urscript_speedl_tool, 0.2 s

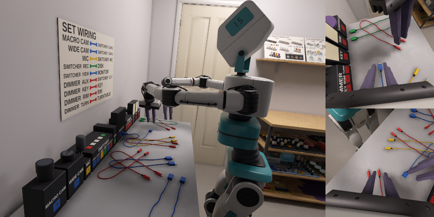R 74 381 1310, 13 94 -33, -93 0 -37, 28. L -43 387 1237, 11 91 41, 97 0 -24, 28. Base. Camera 468, 2 23 97, 100 -9 0

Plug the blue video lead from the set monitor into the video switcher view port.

speedl(in_tool([0.014, 0.002, 0.032, 0.29, -0.02, -0.80]), a=5) # right
rq_move(200) # right
speedl(in_tool([-0.001, 0.000, 0.001, 0.00, 0.00, 0.00]), a=5) # left
rq_move(200) # left
set_base([0.000, 0.000, 0.00])
